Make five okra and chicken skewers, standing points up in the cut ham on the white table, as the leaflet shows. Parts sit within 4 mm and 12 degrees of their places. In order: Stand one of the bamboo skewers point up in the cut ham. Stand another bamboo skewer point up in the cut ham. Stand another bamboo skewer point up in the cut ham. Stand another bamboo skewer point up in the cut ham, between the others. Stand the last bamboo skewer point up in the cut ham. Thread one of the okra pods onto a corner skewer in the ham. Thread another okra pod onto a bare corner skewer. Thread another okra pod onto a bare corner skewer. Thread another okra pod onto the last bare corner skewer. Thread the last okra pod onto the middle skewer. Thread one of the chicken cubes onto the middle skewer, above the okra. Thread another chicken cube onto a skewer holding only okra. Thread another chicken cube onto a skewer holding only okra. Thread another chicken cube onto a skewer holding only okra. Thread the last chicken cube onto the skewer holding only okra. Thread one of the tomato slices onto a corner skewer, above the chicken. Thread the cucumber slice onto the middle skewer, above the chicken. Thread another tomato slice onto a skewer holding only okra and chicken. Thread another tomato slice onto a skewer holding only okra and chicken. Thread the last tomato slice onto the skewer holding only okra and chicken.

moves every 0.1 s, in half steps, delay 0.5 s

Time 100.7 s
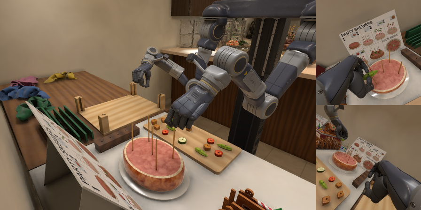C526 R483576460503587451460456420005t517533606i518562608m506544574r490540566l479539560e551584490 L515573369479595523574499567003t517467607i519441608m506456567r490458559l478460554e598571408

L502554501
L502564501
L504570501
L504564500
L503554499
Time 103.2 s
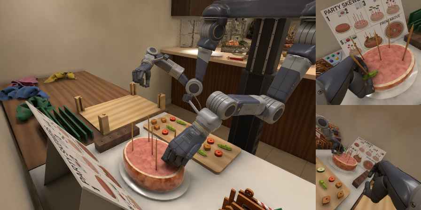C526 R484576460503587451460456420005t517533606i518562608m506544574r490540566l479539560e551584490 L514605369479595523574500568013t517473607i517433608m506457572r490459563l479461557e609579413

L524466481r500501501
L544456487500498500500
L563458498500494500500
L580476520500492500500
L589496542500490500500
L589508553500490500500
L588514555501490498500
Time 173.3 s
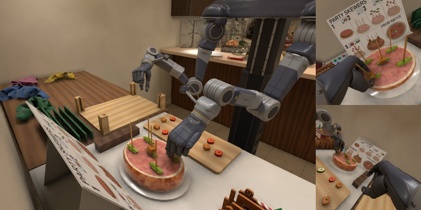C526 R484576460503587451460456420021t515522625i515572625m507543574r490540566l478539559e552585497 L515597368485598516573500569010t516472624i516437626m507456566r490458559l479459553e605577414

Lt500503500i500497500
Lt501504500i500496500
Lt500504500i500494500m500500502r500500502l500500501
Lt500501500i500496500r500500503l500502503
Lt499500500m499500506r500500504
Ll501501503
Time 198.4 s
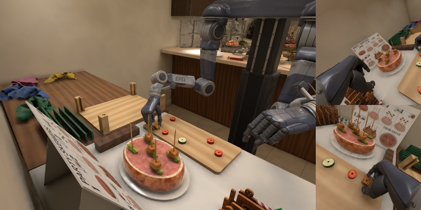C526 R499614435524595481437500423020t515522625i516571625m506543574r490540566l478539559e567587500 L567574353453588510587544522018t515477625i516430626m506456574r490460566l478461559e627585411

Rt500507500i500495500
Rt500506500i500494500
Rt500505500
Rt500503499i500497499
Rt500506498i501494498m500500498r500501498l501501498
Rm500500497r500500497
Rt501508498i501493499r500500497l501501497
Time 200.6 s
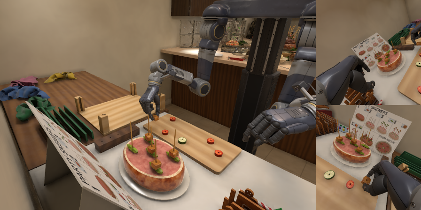C526 R497597430523595479435500424009t515530625i516565626m506543566r490541560l479541554e558586496 L567574353453588510587544522018t515477625i516430626m506456574r490460566l478461559e627585411

R463450418500504500500
R463458418497506501500
R464468420497506501500
R469480430
R477492448499502502500
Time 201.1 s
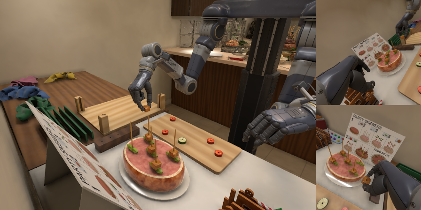C526 R487575409523595479431501428009t515530625i516565626m506543566r490541560l479541554e533574480 L567574353453588510587544522018t515477625i516430626m506456574r490460566l478461559e627585411

R486500469
R495500490497502501500
hold
hold
hold
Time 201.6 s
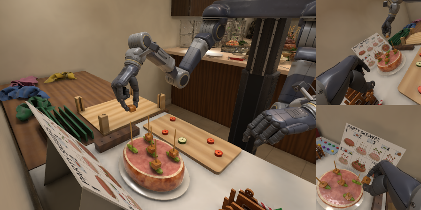C526 R477566388522595478429501430009t515530625i516565626m506543566r490541560l479541554e524561467 L567574353453588510587544522018t515477625i516430626m506456574r490460566l478461559e627585411

hold
hold
R499500502
hold
hold
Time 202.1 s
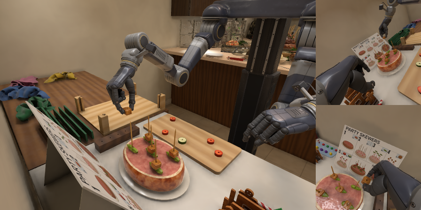C526 R475566385522595477428500431009t515530625i516565626m506543566r490541560l479541554e524561466 L567574353453588510587544522018t515477625i516430626m506456574r490460566l478461559e627585411

R501498503
hold
R504500501
R511502489
R517504477
R517510479
R513516488
R507524494
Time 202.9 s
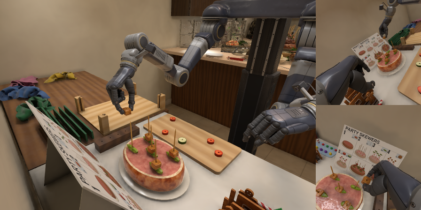C526 R475567385522595477428500431009t515530625i516565626m506543566r490541560l479541554e524561466 L567574353453588510587544522018t515477625i516430626m506456574r490460566l478461559e627585411

R502528501
R501534503
R501540503
R502554501
R503566499
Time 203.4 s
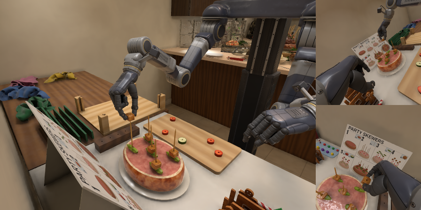C526 R478570380522595477428500431009t515530625i516565626m506543566r490541560l479541554e525561465 L567574353453588510587544522018t515477625i516430626m506456574r490460566l478461559e627585411

R503568499
R502562501
R503550503
R504536501
R502518501
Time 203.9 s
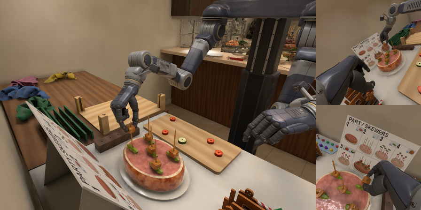C526 R478585380522595478428500431009t515530625i516565626m506543566r490541560l479541554e529566467 L567574353453588510587544522018t515477625i516430626m506456574r490460566l478461559e627585411

hold
hold
R501498503
hold
Rt501504499i500496499
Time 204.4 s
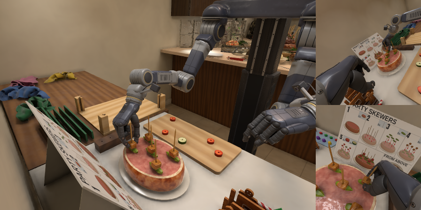C526 R479597380522595478428500431009t515530625i516565626m506543566r490541560l479541554e532569469 L567574353453588510587544522018t515477625i516430626m506456574r490460566l478461559e627585411

Rt501500500i500499500
Rt500498500i500501500
Rt499497500i500503500
Rt499497500i500504500
Rt500495500i500505500m500500502r500500502l500500501
Ri500502500r500499503l500500502
Rt500498500m500500502r500498503l500500503
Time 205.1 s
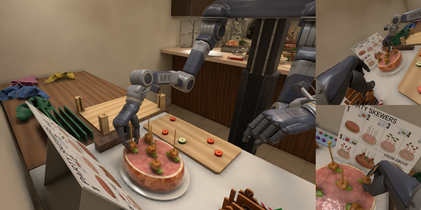C526 R479597380522595477428500431010t516529625i515566626m506543566r490541560l479541554e532570470 L567574353453588510587544522018t515477625i516430626m506456574r490460566l478461559e627585411

Rm500500502r500499503l500500502
Rm500500502l500500502
Rm500500502r500500502
Rm500500502r500500502
Rm500500502l500499501
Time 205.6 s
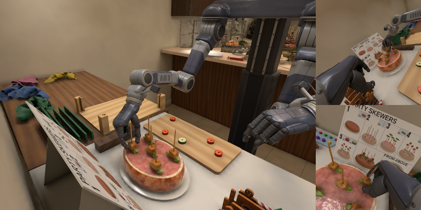C526 R479597380522595477428500431018t515524625i515571626m506543568r490541561l478541555e532570470 L567574353453588510587544522018t515477625i516430626m506456574r490460566l478461559e627585411

Rm500500502r500501501l501498502
Rm500500502
R495488507t500496500i500504500m500500502
R485472516
R487460536
R502458558
R524474573502500501500
R549498580
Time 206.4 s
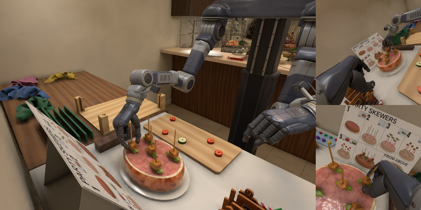C526 R478596380522595477428500431019t515523625i516571626m506543573r490540566l479539560e532569470 L567574353453588510587544522018t515477625i516430626m506456574r490460566l478461559e627585411

R563516583
R568524581
R567530579
R567534579501500498500
R563536577
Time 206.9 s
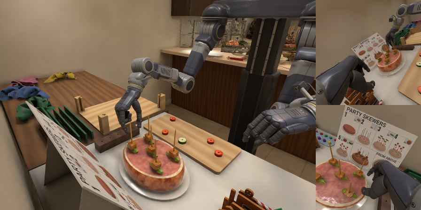C526 R480589394521595477427500431024t515520625i516574626m506543574r490540566l479539560e533573475 L567574353453588510587544522018t515477625i516430626m506456574r490460566l478461559e627585411

R559540571
R548538561
R534530545
R520520527
hold
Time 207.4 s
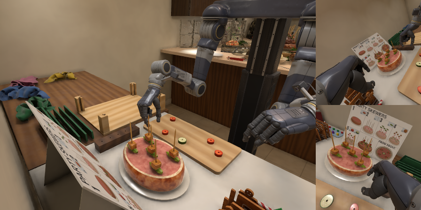C526 R498596415521595477427500431024t515520625i516574626m506543574r490540566l479539560e553585491 L567574353453588510587544522018t515477625i516430626m506456574r490460566l478461559e627585411

R501502503
hold
hold
R505512498
R509528493
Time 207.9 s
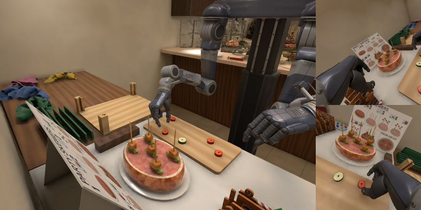C526 R508604428521595478427500431024t515520625i516574626m506543574r490540566l479539560e570587502 L567574353453588510587544522018t515477625i516430626m506456574r490460566l478461559e627585411

R509532493
R506530496
R503528499
R502524501
hold
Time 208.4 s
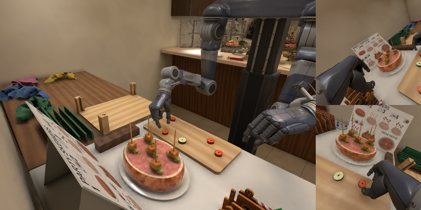C526 R508607427521595478427500431024t515520625i516574626m506543574r490540566l479539560e571587502 L567574353453588510587544522018t515477625i516430626m506456574r490460566l478461559e627585411

R501502503
hold
hold
Rt500507500i500495500
Ri500494500
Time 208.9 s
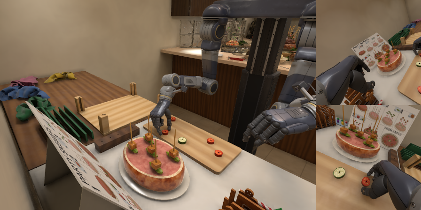C526 R509614426522595478427501431024t515520625i516574626m506543574r490540566l479539560e573587504 L567574353453588510587544522018t515477625i516430626m506456574r490460566l478461559e627585411

Rt500507500i500493500
Rt500506499i500493499
Rt500501499i500498499
Rt500506498i500494498m500500499r500500499l500500499
Rt500505499i500495499m500500497r500500497l500500498
Rl500500497
Rm500500497r500500497
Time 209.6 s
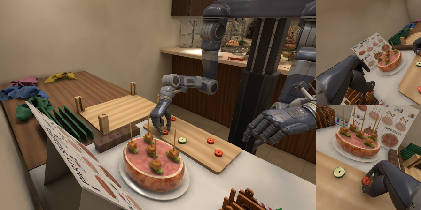C526 R509614426521595478427500431015t515526625i516569626m506543574r490540566l479539560e573587504 L567574353453588510587544522018t515477625i516430626m506456574r490460566l478461559e627585411

Rm500500498l500501498
Rm500501498r500501498
R502496501
R500478500
R500456500
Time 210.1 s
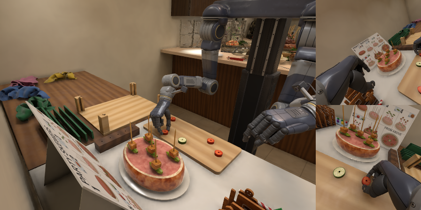C526 R509614426521595478427500431013t515527624i515567625m506543571r490540563l479539557e573587504 L567574353453588510587544522018t515477625i516430626m506456574r490460566l478461559e627585411

R496432494
R491416484
R485410473
R477412466
R471416457
R469420452e411472447
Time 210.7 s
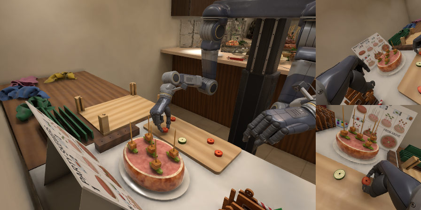C526 R509608426521595478427500431013t515527624i515567625m506544569r490541561l478540556e570587502 L567574353453588510587544522018t515477625i516430626m506456574r490460566l478461559e627585411

R467424447
R463430445
R462440441
R462452443
R471470453
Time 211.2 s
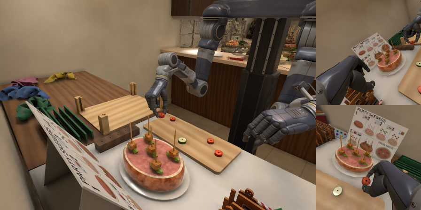C526 R503586417521595478427500431013t515528624i515567625m506544569r490541561l478540556e553585491 L567574353453588510587544522018t515477625i516430626m506456574r490460566l478461559e627585411

R479486466
R489496483
hold
hold
R510500491
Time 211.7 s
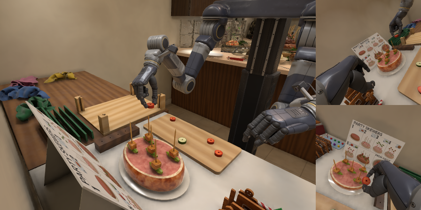C526 R493569401522595478428501431013t515528624i515567625m506544569r490541561l478540556e533573476 L567574353453588510587544522018t515477625i516430626m506456574r490460566l478461559e627585411

R517502479
R517508479499500502500
R512516485t499504499i501496499l500500499
R507520494
R502522501
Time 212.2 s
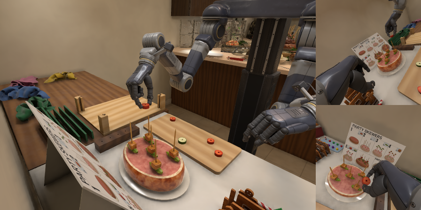C526 R490567396522595478427500431013t515528624i515567625m506544569r490541561l478540556e531570473 L567574353453588510587544522018t515477625i516430626m506456574r490460566l478461559e627585411

R501526503
R501532503
R500542504
R500552504
R501558503
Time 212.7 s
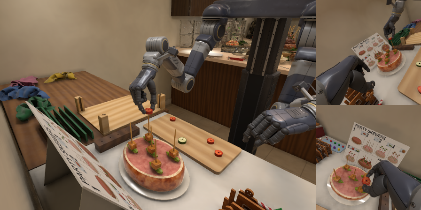C526 R493570392521595478428500431012t515528624i516566625m506544569r490541561l478540555e533571473 L567574353453588510587544522018t515477625i516430626m506456574r490460566l478461559e627585411

R501560503
R501550503
R501534503
R501516503t501504499
hold
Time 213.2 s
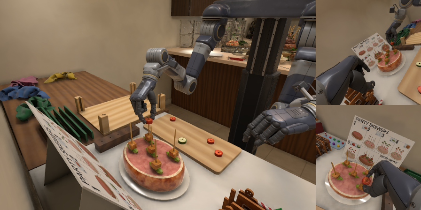C526 R493581392521595478428500431012t514528624i516566625m506544569r490541561l478540555e537575476 L567574353453588510587544522018t515477625i516430626m506456574r490460566l478461559e627585411

hold
hold
hold
hold
R502496501
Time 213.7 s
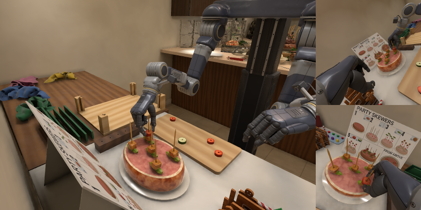C526 R492593392521595478428500431012t514528624i516566625m506544569r490541561l478540555e541578480 L567574353453588510587544522018t515477625i516430626m506456574r490460566l478461559e627585411

hold
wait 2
Rt501502500i500498500
Rt500499500i500499500
Rt500498500i500501500
Rt499497500i500503500
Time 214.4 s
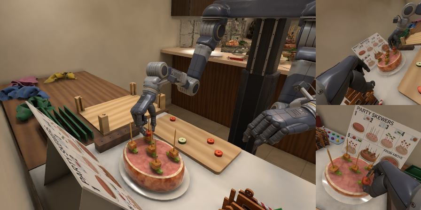C526 R493593392521595478427500431012t515528624i516566625m506544569r490541561l478540555e541578480 L567574353453588510587544522018t515477625i516430626m506456574r490460566l478461559e627585411

Rt500497500i500504500
Rt500496500i500504500
Rm500500502r500500502l500500502
Rm500500504r500499503
Ri499501500m500500504
Rt500499500m500500503r500500502l500500502
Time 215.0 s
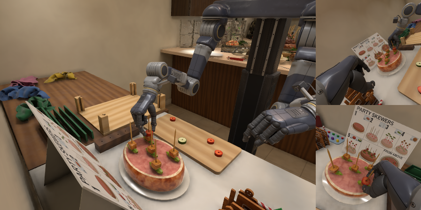C526 R493593392521595478427500431015t515526624i516568625m506544569r490541561l478540555e541578480 L567574353453588510587544522018t515477625i516430626m506456574r490460566l478461559e627585411

Rr500500502
Rm500500501
Rm500500501l501500501
Rl501499501
hold
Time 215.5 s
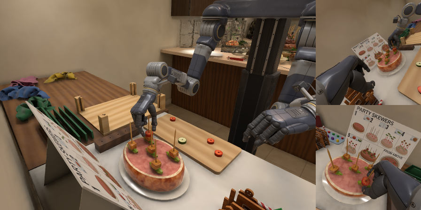C526 R493593392521595478427500431021t515522624i515572625m506544573r490540564l478540557e541578480 L567574353453588510587544522018t515477625i516430626m506456574r490460566l478461559e627585411

R497488507t500495500i500505500
R487472518
R491464535
R513470552502500501500
R540492558504500501500
R567518555503500503500
R583536551505500504500
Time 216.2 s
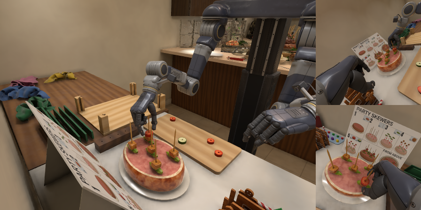C526 R492591393521595478427500431025t515519624i515575625m506544574r491540566l479539559e541578480 L567574353453588510587544522018t515477625i516430626m506456574r490460566l478461559e627585411

R589544542505500504500
R589548531505500504500
R585550519
R572544508504498501500
R551534500504500501500
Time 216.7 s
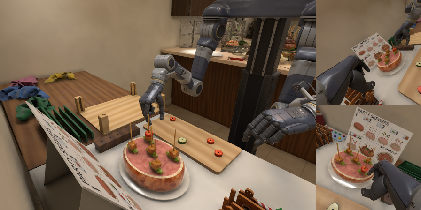C526 R501590407519596479427499431029t515517624i515577625m506544574r491540566l479539559e547583486 L567574353453588510587544522018t515477625i516430626m506456574r490460566l478461559e627585411

R531522497502500501500
R513510499
hold
hold
hold
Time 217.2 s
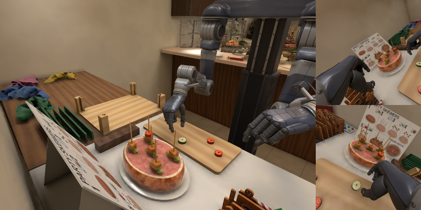C526 R524603413516597483427500432029t515517624i515577625m506544574r491540566l479539559e568587502 L567574353453588510587544522018t515477625i516430626m506456574r490460566l478461559e627585411

R504512495
R507528492
R507532494
R503530497
R503528499
R502524501
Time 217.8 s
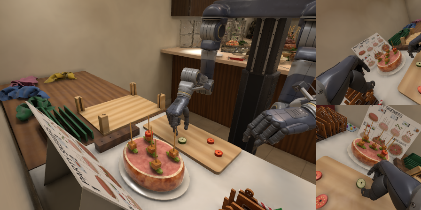C526 R526606412516597484427500431029t515517624i515577625m506544574r491540566l479539559e569587503 L567574353453588510587544522018t515477625i516430626m506456574r490460566l478461559e627585411

R501512503
hold
hold
hold
Rt500505500i500496500
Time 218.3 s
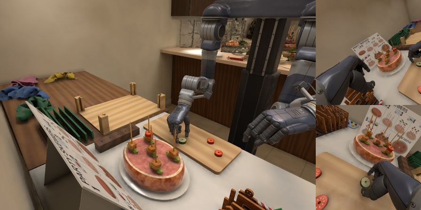C526 R527613410516597484427500431029t515517624i515577625m506544574r491540566l479539559e570587504 L567574353453588510587544522018t515477625i516430626m506456574r490460566l478461559e627585411

Rt500506500i500495500
Ri500495500
Rt500504500i500495500
Rt500504500i500495500
Ri500495500
Rt500501500i500498500
Rt501504499i501495499m500500498r500500498l500501499
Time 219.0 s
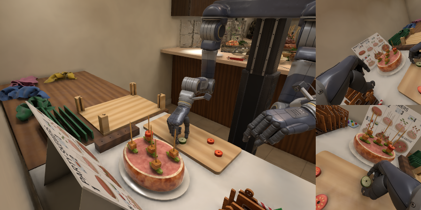C526 R527614410516597484427500431022t515521624i515574625m506544574r491540566l479539559e571587505 L567574353453588510587544522018t515477625i516430626m506456574r490460566l478461559e627585411

Rm500500497r500500497l500500498
Rt500506499i500493499m500500497l500500497
Ri500494499m500500497r500500497l500500498
Rm500500497l500501498
Rm500500497r499501498l500501498
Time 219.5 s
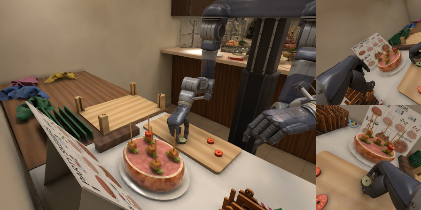C526 R527614410516597483427500431018t515524624i515570626m506544574r491540566l479539559e571587505 L567574353453588510587544522018t515477625i516430626m506456574r490460566l478461559e627585411

R501496503
R499474502
R496448499
R489424489
R480410480
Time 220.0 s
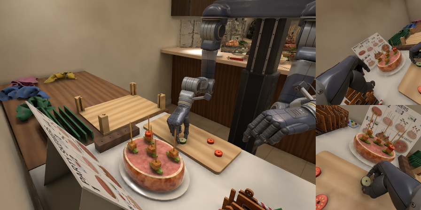C526 R527614410516597483427500431017t515524624i515569626m507544569r491540561l479540556e571587505 L567574353453588510587544522018t515477625i516430626m506456574r490460566l478461559e627585411

R466406470
R457410462
R449416455
R444422451
R439428447
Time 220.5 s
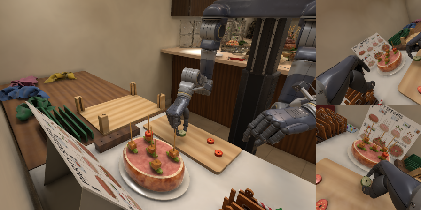C526 R524599408515597483427500431017t515524624i515569626m507544568r490541561l478540555e563587497 L567574353453588510587544522018t515477625i516430626m506456574r490460566l478461559e627585411

R434436443e429444435
R432446442
R433458445499500502500
R449476453
R465492468
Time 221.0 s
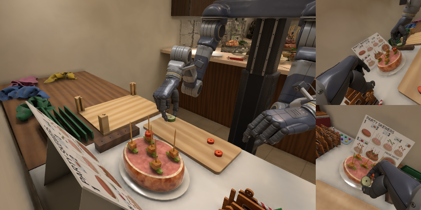C526 R509576395516597484427500431017t515524624i515569626m507544568r490541561l478540555e542577476 L567574353453588510587544522018t515477625i516430626m506456574r490460566l478461559e627585411

R482498485
hold
hold
hold
R499500502
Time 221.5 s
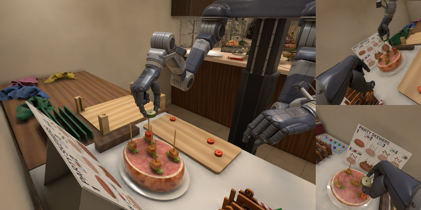C526 R493567381516598484428501431017t515524624i515569626m507544568r490541561l478540555e530564464 L567574353453588510587544522018t515477625i516430626m506456574r490460566l478461559e627585411

hold
R504500495
R513500483
R517504477
R516512480
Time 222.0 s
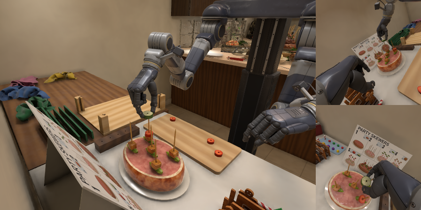C526 R493567380515597484428500431017t515524624i515569626m507544568r490541561l478540555e530564464 L567574353453588510587544522018t515477625i516430626m506456574r490460566l478461559e627585411

R509518488
R505520498
R502524501
R501528503
R501536503
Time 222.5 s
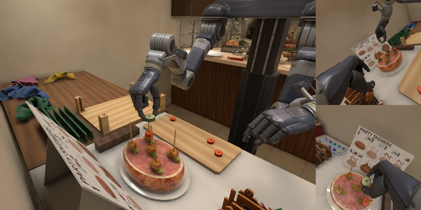C526 R495568376515598484428500431017t515524624i515569626m507544568r490541561l478540555e530563462 L567574353453588510587544522018t515477625i516430626m506456574r490460566l478461559e627585411

R501548503
R502556501
R504560501
R504554501
R502542501
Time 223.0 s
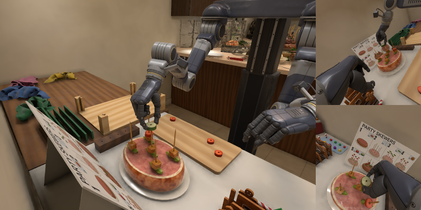C526 R496577375515598484428500431017t515524624i515569626m507544568r490541561l478540555e533566464 L567574353453588510587544522018t515477625i516430626m506456574r490460566l478461559e627585411

R502526501
hold
R501500503
hold
hold
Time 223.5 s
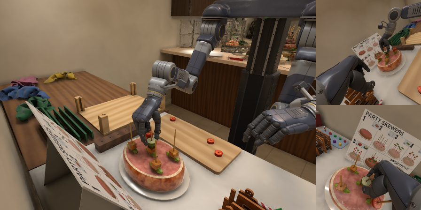C526 R496592375515598484427500431017t515524624i515569626m507544568r490541561l478540555e537571468 L567574353453588510587544522018t515477625i516430626m506456574r490460566l478461559e627585411

Rt500503499i501497499
Rt501500500i500499500
Rt500498500i500502500
Rt500497500i500503500
Rt500496500i500504500
Rt500496500i500505500m500500502r500500501l500500501
Rm500500504r500500502l500499502
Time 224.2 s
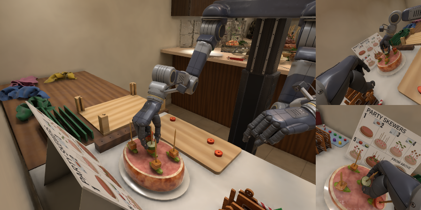C526 R496593374515598484427500431017t515524624i515569626m507544568r490541561l478540555e537572468 L567574353453588510587544522018t515477625i516430626m506456574r490460566l478461559e627585411

Rm500500505r500499504l501499503
Rm500500504l501499503
Rr500500502
Rr500500502l500500502
Rm500500501
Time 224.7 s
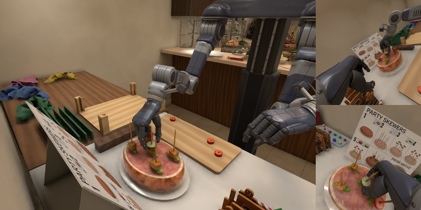C526 R496593374515598484427500431025t515519624i515574626m507544569r490541561l478540555e537572468 L567574353453588510587544522018t515477625i516430626m506456574r490460566l478461559e627585411

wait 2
R501476503
R501448503
R502422501
R505408504
R520412514
